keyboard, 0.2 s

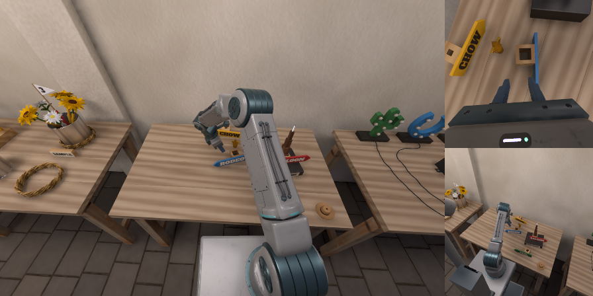R -6 705 636, 36 92 14, 34 1 -94, 39. Base. Camera 805, 0 75 67, 100 0 0

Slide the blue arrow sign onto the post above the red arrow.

B -34 1 -2.2
